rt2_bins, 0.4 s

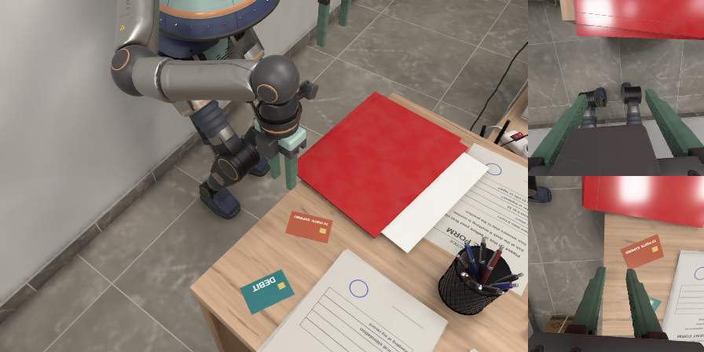R 515 -400 887, 5 3 -100, 99 -13 5, 28. L 407 -61 970, 0 0 -100, 0 -100 0, 80. Camera 771 -778 1499, -37 47 -80, 80 60 -3

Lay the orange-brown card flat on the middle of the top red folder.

0 164 130 102 138 132 22 166 128 128 128 128 128 128 0
